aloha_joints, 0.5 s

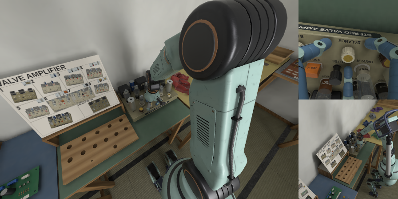R joints 9 10 120 6 35 -83, 395 -60 73, 8 1 -100, 36 93 4, 64, tips 0 -40 146, 34 20 147, -35 20 146. Torso joints 184. Base. Camera 43 170 629, 55 -34 -77, -52 -85 0
[0.162, 0.177, 2.092, 0.101, 0.611, -1.441, 0.45, 0.000, -0.040, 0.146, 0.034, 0.020, 0.147, -0.035, 0.020, 0.146, 0.184, 0.000, 0.000, 0.000]

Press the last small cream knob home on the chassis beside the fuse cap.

[0.163, 0.149, 2.080, 0.096, 0.650, -1.436, 0.46, 0.000, -0.041, 0.146, 0.035, 0.021, 0.147, -0.036, 0.021, 0.146, 0.184, 0.000, 0.000, 0.000]
